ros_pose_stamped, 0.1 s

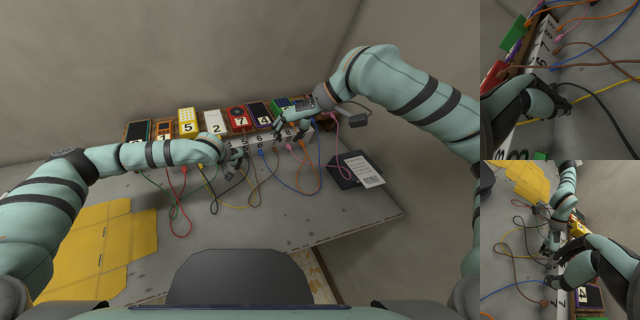R 429 -131 218, 0 0 -100, 17 99 0, 28, tips 13 19 104, 20 59 105, 5 60 105. L 453 11 40, 0 0 -100, -75 66 0, 0, tips 12 -35 105, 20 -37 104, 6 -42 106. Base. Head 0 48. Camera 124 -1 534, 59 0 -81, 0 -100 0
right_pose: {position: {x: 0.4287, y: -0.1305, z: 0.2184}, orientation: {x: -0.086, y: -0.996, z: -0.002, w: 0.000}}
right_gripper: {position: 0.0284}
right_thumb: {thumb_x: 0.0131, thumb_y: 0.0186, thumb_z: 0.1043}
right_index: {index_x: 0.0196, index_y: 0.0594, index_z: 0.1053}
right_middle: {middle_x: 0.0050, middle_y: 0.0599, middle_z: 0.1053}
left_pose: {position: {x: 0.4534, y: 0.0109, z: 0.0395}, orientation: {x: -0.410, y: 0.912, z: 0.000, w: 0.002}}
left_gripper: {position: 0.0000}
left_thumb: {thumb_x: 0.0124, thumb_y: -0.0353, thumb_z: 0.1052}
left_index: {index_x: 0.0195, index_y: -0.0375, index_z: 0.1039}
left_middle: {middle_x: 0.0061, middle_y: -0.0419, middle_z: 0.1061}
base: {forward: 0.0000, left: 0.0000, turn_left: 0.000}
head: {pan: -0.001, tilt: 0.839}

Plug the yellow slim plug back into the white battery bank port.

right_gripper: {position: 0.0282}
right_thumb: {thumb_x: 0.0138, thumb_y: 0.0182, thumb_z: 0.1040}
right_index: {index_x: 0.0196, index_y: 0.0593, index_z: 0.1054}
left_pose: {position: {x: 0.4475, y: 0.0213, z: 0.0430}, orientation: {x: -0.390, y: 0.921, z: 0.000, w: 0.002}}
left_thumb: {thumb_x: 0.0132, thumb_y: -0.0469, thumb_z: 0.1012}
left_index: {index_x: 0.0191, index_y: -0.0364, index_z: 0.1034}
left_middle: {middle_x: 0.0049, middle_y: -0.0361, middle_z: 0.1030}
base: {forward: 0.0000, left: -0.0001, turn_left: 0.000}
